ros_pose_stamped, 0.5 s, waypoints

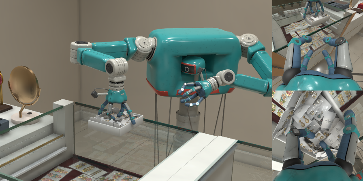R 425 -469 979, 1 0 -100, -70 72 0, 21, tips 0 -18 111, 82 0 119, 0 16 111, -82 0 118. L 352 -158 1025, 15 -93 -35, -67 -35 66, 44, tips 0 29 123, 29 0 124, 0 -29 123, -28 0 123. Camera 2089 -806 1640, -92 23 -30, 24 97 3
right_pose: {position: {x: 0.4245, y: -0.4687, z: 0.9795}, orientation: {x: -0.376, y: 0.926, z: -0.001, w: 0.004}}
right_gripper: {position: 0.0210}
right_thumb: {thumb_x: 0.0000, thumb_y: -0.0181, thumb_z: 0.1107}
right_index: {index_x: 0.0817, index_y: 0.0000, index_z: 0.1185}
right_middle: {middle_x: 0.0000, middle_y: 0.0163, middle_z: 0.1106}
right_ring: {ring_x: -0.0819, ring_y: 0.0000, ring_z: 0.1184}
left_pose: {position: {x: 0.3521, y: -0.1585, z: 1.0253}, orientation: {x: 0.779, y: -0.257, z: 0.263, w: 0.508}}
left_gripper: {position: 0.0445}
left_thumb: {thumb_x: 0.0000, thumb_y: 0.0287, thumb_z: 0.1228}
left_index: {index_x: 0.0293, index_y: 0.0000, index_z: 0.1235}
left_middle: {middle_x: 0.0000, middle_y: -0.0291, middle_z: 0.1233}
left_ring: {ring_x: -0.0281, ring_y: 0.0000, ring_z: 0.1229}

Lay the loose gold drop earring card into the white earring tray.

right_pose: {position: {x: 0.4244, y: -0.4695, z: 0.9739}, orientation: {x: -0.377, y: 0.926, z: -0.001, w: 0.002}}
right_gripper: {position: 0.0064}
right_thumb: {thumb_x: 0.0000, thumb_y: -0.0130, thumb_z: 0.1077}
right_index: {index_x: 0.0767, index_y: 0.0000, index_z: 0.1215}
right_middle: {middle_x: 0.0000, middle_y: 0.0077, middle_z: 0.1055}
right_ring: {ring_x: -0.0769, ring_y: 0.0000, ring_z: 0.1214}
left_pose: {position: {x: 0.3523, y: -0.1585, z: 1.0254}, orientation: {x: 0.779, y: -0.257, z: 0.263, w: 0.508}}
left_gripper: {position: 0.0446}
left_thumb: {thumb_x: 0.0000, thumb_y: 0.0288, thumb_z: 0.1228}
left_index: {index_x: 0.0292, index_y: 0.0000, index_z: 0.1236}
left_middle: {middle_x: 0.0000, middle_y: -0.0296, middle_z: 0.1230}
left_ring: {ring_x: -0.0282, ring_y: 0.0000, ring_z: 0.1227}
